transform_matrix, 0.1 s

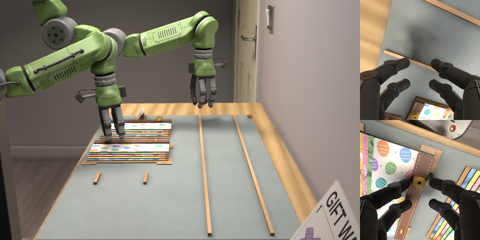R 376 -22 854, 8 5 -100, -49 87 0, 28, tips 18 -22 147, 18 22 147, -18 22 147, -18 -21 146. L 598 252 884, 0 0 -100, 50 -87 0, 30, tips 18 23 147, 18 -23 147, -18 -23 147, -18 23 146. Base. Camera 814 -1230 1289, -19 94 -30, 98 19 -1
right matrix: -0.870 -0.486 0.082 0.376 -0.484 0.874 0.051 -0.022 -0.097 0.005 -0.995 0.854; gripper: 0.028; thumb: 0.018 -0.022 0.147; index: 0.018 0.022 0.147; middle: -0.018 0.022 0.147; ring: -0.018 -0.021 0.146
left matrix: 0.865 0.502 -0.004 0.598 0.502 -0.865 -0.001 0.252 -0.004 -0.001 -1.000 0.884; gripper: 0.030; thumb: 0.018 0.023 0.147; index: 0.018 -0.023 0.147; middle: -0.018 -0.023 0.147; ring: -0.018 0.023 0.146
base: 0.000 0.000 0.000

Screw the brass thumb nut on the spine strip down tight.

right matrix: -0.510 -0.859 0.046 0.369 -0.854 0.513 0.085 -0.016 -0.096 0.004 -0.995 0.854
left matrix: 0.865 0.501 -0.004 0.598 0.501 -0.865 -0.001 0.252 -0.004 -0.001 -1.000 0.884
